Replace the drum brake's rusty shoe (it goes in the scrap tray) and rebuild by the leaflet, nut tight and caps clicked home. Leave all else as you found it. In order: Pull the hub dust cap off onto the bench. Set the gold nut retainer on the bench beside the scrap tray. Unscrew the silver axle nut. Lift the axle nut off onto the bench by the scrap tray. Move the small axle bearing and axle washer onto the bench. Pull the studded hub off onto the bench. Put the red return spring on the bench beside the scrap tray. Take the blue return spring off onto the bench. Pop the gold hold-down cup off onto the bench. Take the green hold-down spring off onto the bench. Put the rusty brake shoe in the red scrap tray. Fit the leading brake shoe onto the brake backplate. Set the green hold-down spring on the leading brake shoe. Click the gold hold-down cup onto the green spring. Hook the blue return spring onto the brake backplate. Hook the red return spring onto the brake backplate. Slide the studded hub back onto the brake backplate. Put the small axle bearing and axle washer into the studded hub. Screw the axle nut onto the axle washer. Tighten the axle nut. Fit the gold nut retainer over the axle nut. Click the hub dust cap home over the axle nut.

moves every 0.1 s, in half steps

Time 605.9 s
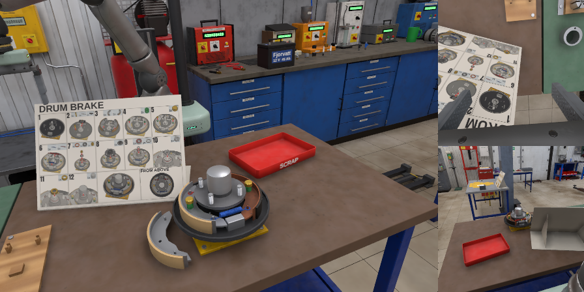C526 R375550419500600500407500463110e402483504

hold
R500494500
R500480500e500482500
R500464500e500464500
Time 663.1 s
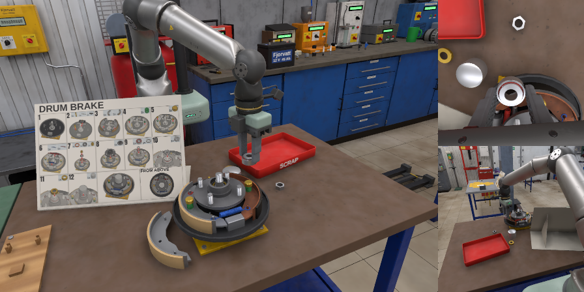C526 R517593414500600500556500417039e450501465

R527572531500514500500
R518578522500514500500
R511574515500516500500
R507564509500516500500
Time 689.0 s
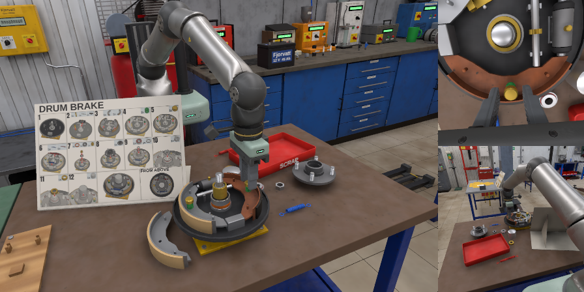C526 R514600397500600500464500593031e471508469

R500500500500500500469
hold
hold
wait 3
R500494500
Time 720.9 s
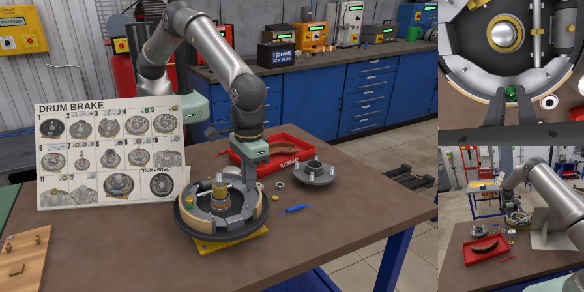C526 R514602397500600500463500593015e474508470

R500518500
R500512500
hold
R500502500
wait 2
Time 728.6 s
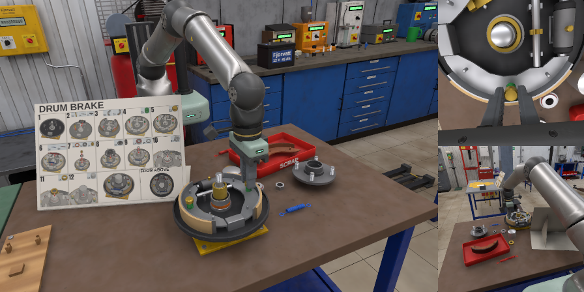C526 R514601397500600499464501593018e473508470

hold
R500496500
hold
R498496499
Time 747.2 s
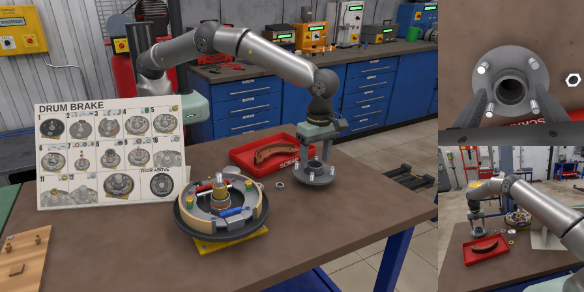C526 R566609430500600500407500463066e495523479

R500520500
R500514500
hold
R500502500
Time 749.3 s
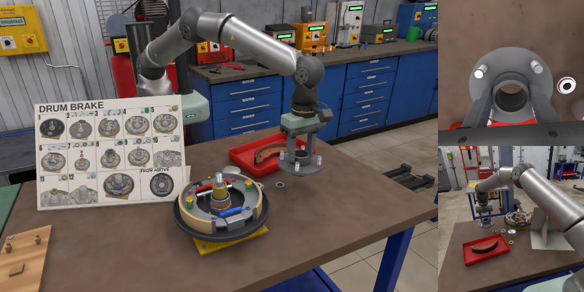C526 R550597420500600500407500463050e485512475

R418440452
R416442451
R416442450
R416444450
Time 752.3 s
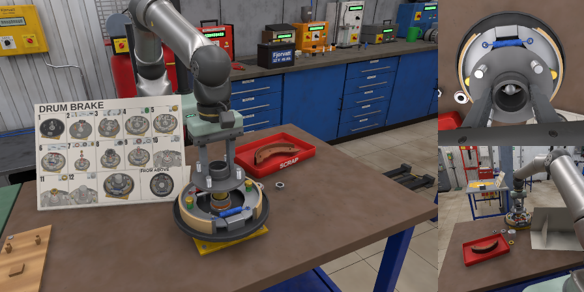C526 R496586389500600500407500463050e453503465

R499520502
R497518501
R500518500
R500520500
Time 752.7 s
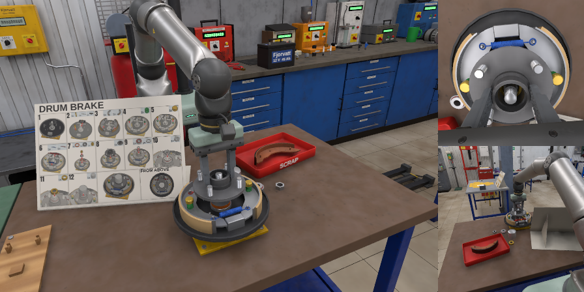C526 R496592389500600500407500463050e453505463

R499520502
R499512502
R499504502
hold
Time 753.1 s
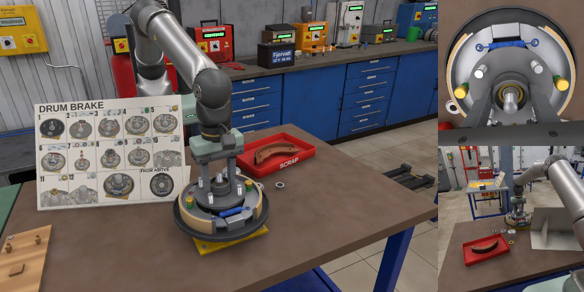C526 R496596389500600500407500463050e453506463

hold
hold
R500498500498500499516
hold
R500498500500500500500
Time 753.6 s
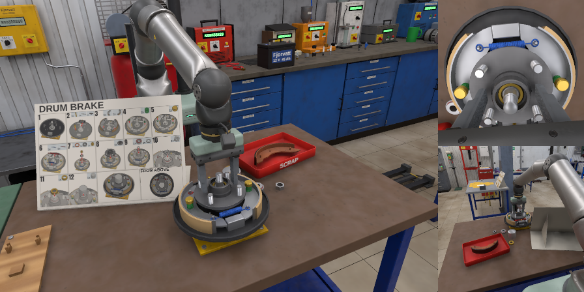C526 R496596389500600499407500463066e453506463

hold
R501498503
R499484502
R500464500
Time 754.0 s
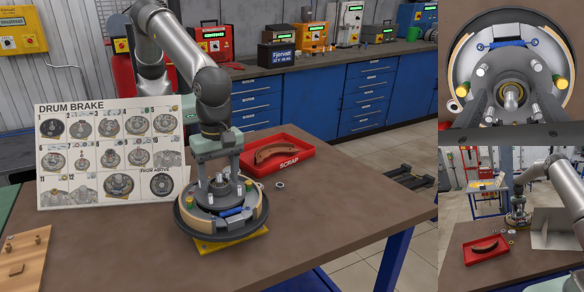C526 R496594390500600500407500463066e453505463

R500444500
R501424503500494500500
R503410503500484500500
R503400503500476500487
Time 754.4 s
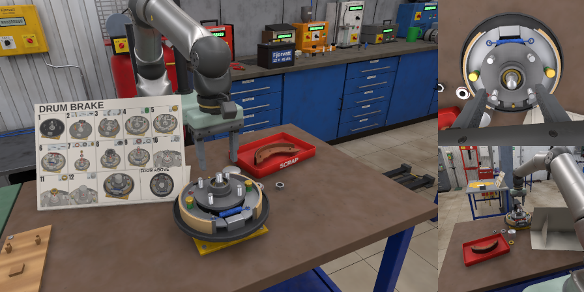C526 R497578390500600499409500458066e452499467

R504398506502474501500
R507398509502476501500
R512400513500476500500
R516402519500474500500
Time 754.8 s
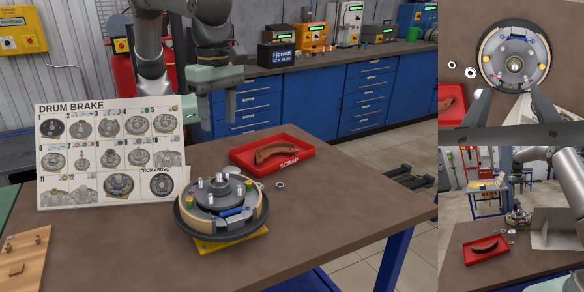C526 R498556392500600500419500441053e453494470

R521402525500474500500
R527414531500474500500
R532430540500476500500
R540458547500476500500
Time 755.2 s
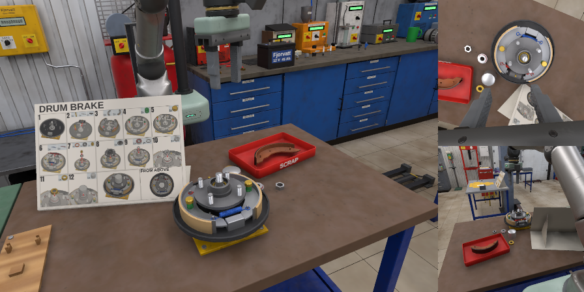C526 R504536399501600500432500426053e456490475

R543496550502474501500
R543534550502474501500
R540564547500476500500
R534582540500476500500e491490507
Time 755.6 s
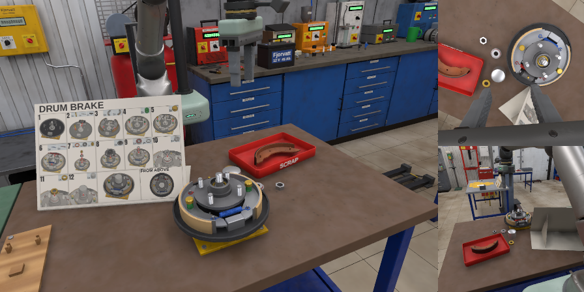C526 R514542410500600500448500415053e456485480

R528592534500474500500
R523596525500474500500
R519596522500474500500
R515600518500476500500
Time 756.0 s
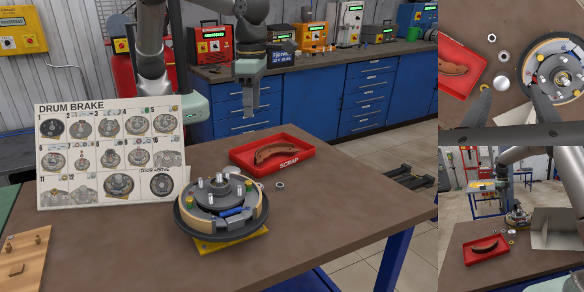C526 R519563416500600500466500406053e456486478

R511602515500476500500
R510600512501474498500
R509600510501474498500
R508600507498476499500
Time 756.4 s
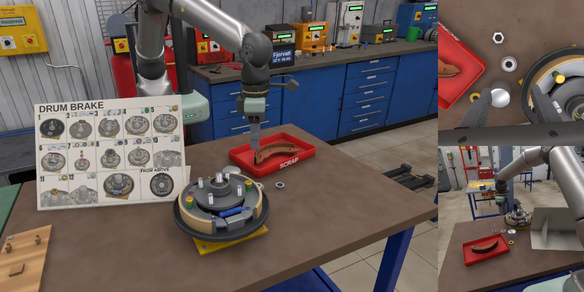C526 R521586419500600501485501401053e458493473

R506600507498476499500
R502594505500474500500e505546470
R499582502500474500500
R500562500500476500500
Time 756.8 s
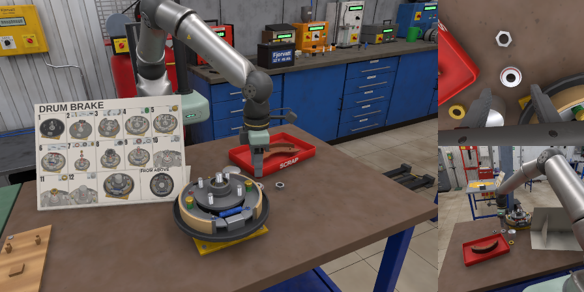C526 R522607420500600500505500400053e460502467

R502540501498476499500
R502524501498480499500
hold
R500502500
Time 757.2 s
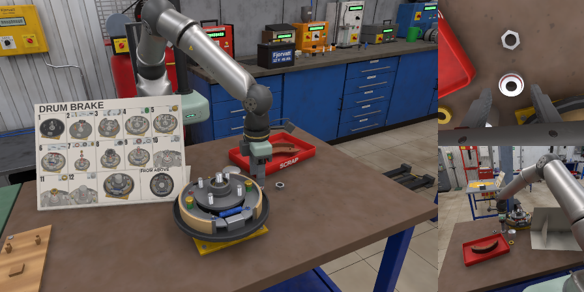C526 R522613420500600500518500402053e461506465

hold
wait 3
R501500498
hold
hold
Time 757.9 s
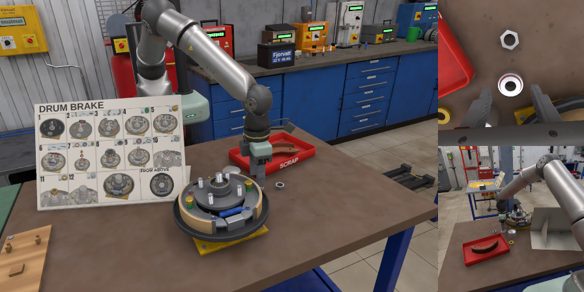C526 R522613420500600500518500402053e461506465

hold
R499508502502500501500
R499518502
R500526500
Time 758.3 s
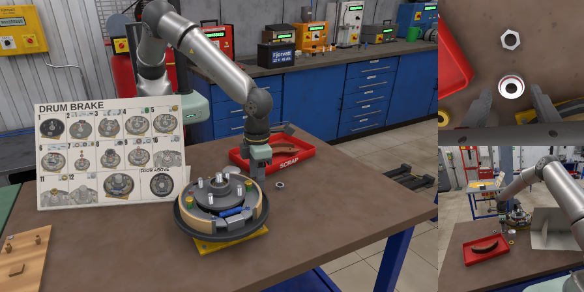C526 R522616420500600500518500402053e461507465

R500530500
R500522500
R500510500
hold
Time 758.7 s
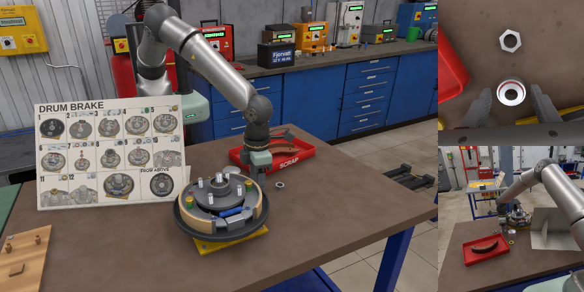C526 R522620420500600500518500402053e462510464

hold
R500500500500500500460
R500500500500500500460
R500500500500500500461
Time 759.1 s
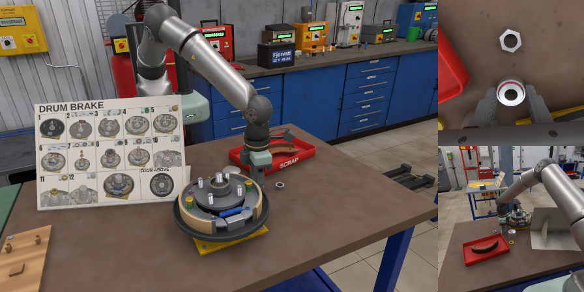C526 R522620420500600500518500402039e462510464

hold
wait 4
R500490500
R500478500500498500500
R499460497500492500500
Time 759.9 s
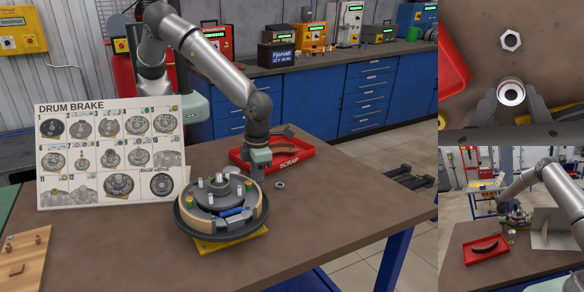C526 R522616420500600500520500402039e461508464

R497446497500484500500
R494432493500480500500
R488422487500480500500
R481418476500482500500
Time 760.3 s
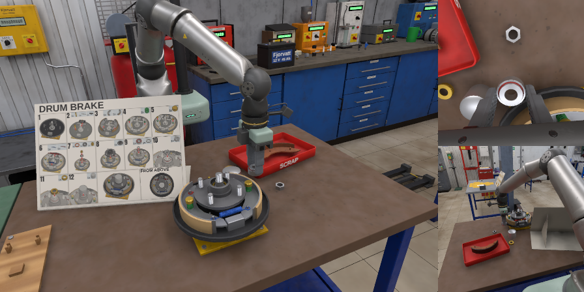C526 R520601418500600500534500406039e457502467

R475420469500482500500
R468426460500480500500
R462434454502480501500
R456446447502480501500
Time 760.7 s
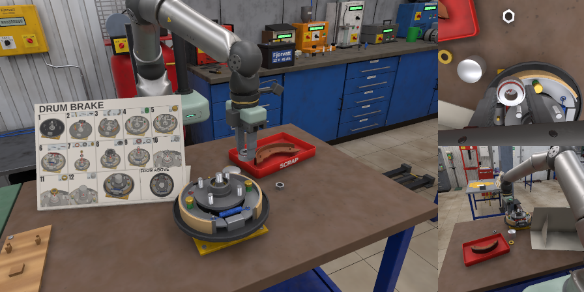C526 R513585408500600501548501412039e451498467

R450458441500480500500
R447470435498482499500
R449482436500482500500
R454500445500480500500e479532475
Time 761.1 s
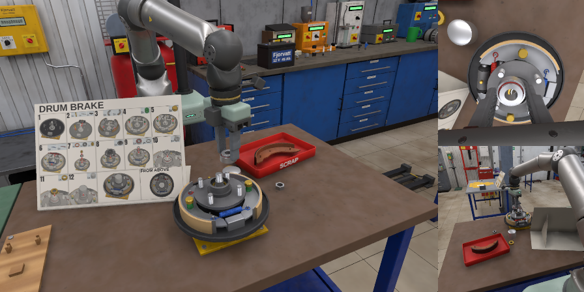C526 R501579395500600501560501420039e446501464

R465510457500480500500
R476516474500482500500
R490518488498484499500
R498510495
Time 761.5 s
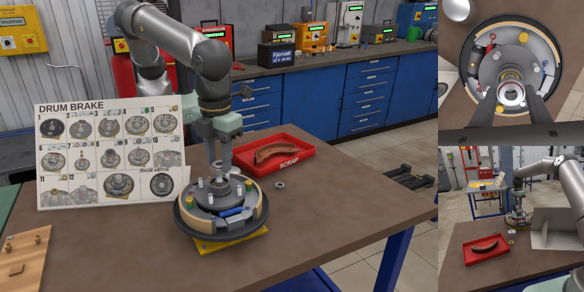C526 R497583390500600500570500429039e443507460

hold
R500500500500500500500
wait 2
R497504501
R496508500
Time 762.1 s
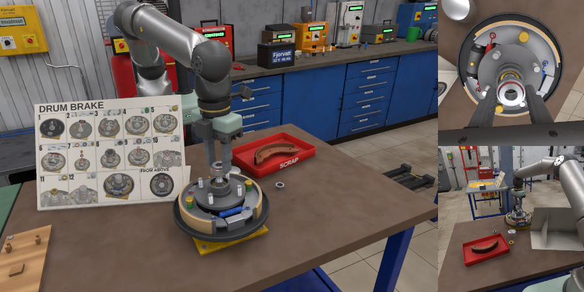C526 R497583390500600500570500429039e443507460

R497514501
R499520502
R500520500
R499516497
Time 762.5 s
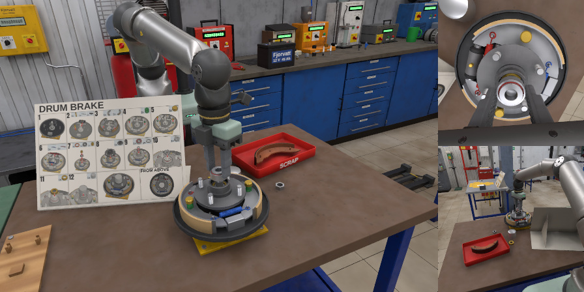C526 R496587390500600500570500429039e443508459

R498514499
R500512500
R500510500
R500510500
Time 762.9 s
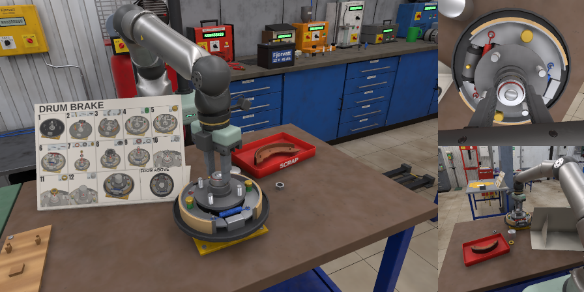C526 R496590390500600500570500429039e443509459

R500510500
R500510500
R500508500
R500504500500500500514
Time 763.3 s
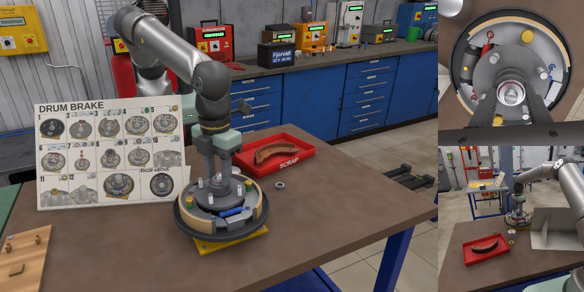C526 R496592390500600500570500429039e443510459

hold
hold
hold
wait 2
R499500502500540500500
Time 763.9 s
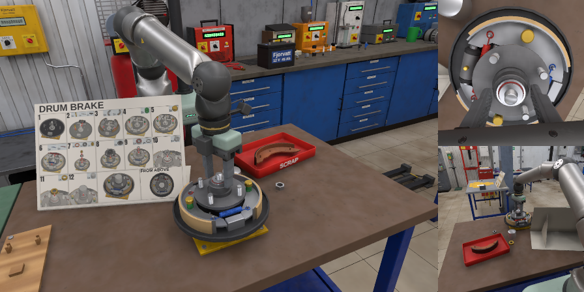C526 R496592390500600500570500429053e443510458

R500500500499582502500
R502498501499594502500
R502498501500594500500
R498500499500594500500
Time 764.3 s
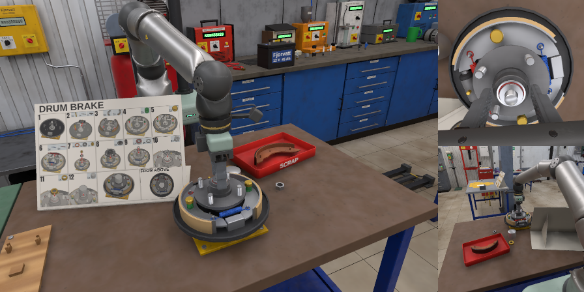C526 R496592390500600500511500401053e447507460

R500500500500588500500e511496504
R497498501500554500500
R495498502500518500500
hold
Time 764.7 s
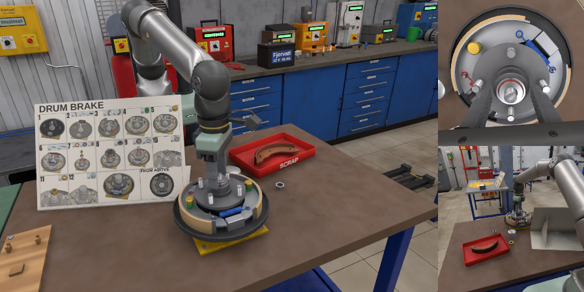C526 R496592390500600500468500405053e448506461

R500500500500500500460
R498500499500500500460
R500500500500500500461
R500500500
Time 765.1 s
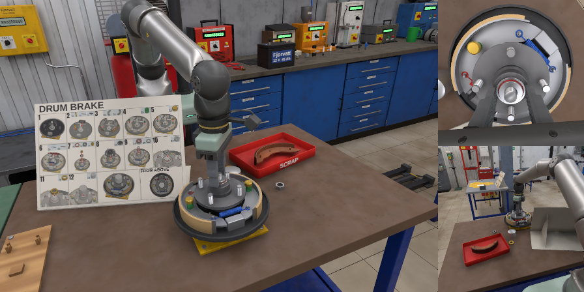C526 R496592390500600500468500405039e448506461

R500500500500500500514
hold
hold
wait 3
R503500499
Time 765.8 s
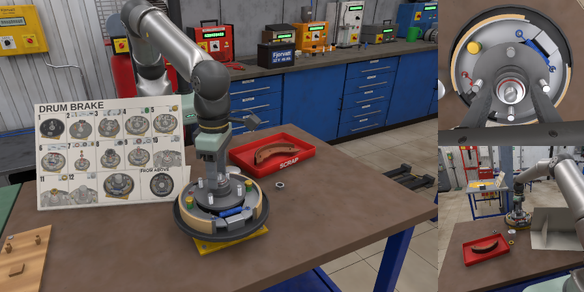C526 R496592390500600500468500405053e448506461

R507500498
hold
R502500501500500500460
R500500500500500500460
